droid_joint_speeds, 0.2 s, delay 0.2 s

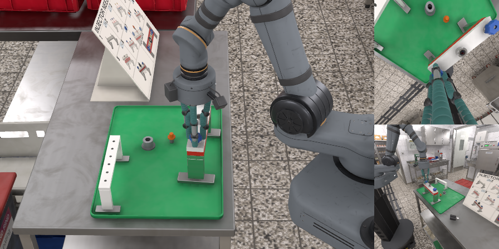R joints -23 15 16 131 -11 38 -37, 474 95 153, 1 -1 -100, 59 -81 1, 25. Torso joints 861. Camera -259 906 1090, 53 -56 -63, -74 -67 -3

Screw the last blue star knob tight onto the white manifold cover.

[-0.27, 0.44, 0.02, -0.04, 0.06, -0.02, 1.77, 0.88, 0.000]
